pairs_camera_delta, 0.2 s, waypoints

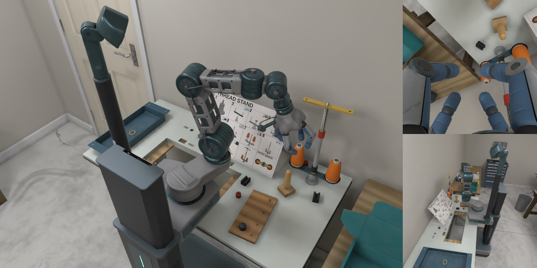R 344 35 1227, 41 73 55, 49 -69 53, 50, tips 0 -34 158, 35 0 157, 0 35 157, -34 0 157. Base. Camera 1206, -7 -76 -65

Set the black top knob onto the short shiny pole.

position x=-4 y=+39 z=+5 rotation rx=+7.7 ry=+14.4 rz=+12.0 grip=-1 thumb thumb_x=+0 thumb_y=+0 thumb_z=+0 index index_x=+0 index_y=+0 index_z=+0 middle middle_x=+0 middle_y=+1 middle_z=+0 ring ring_x=-1 ring_y=+0 ring_z=+0 | base forward=+0 left=+0 turn_left=+0.0
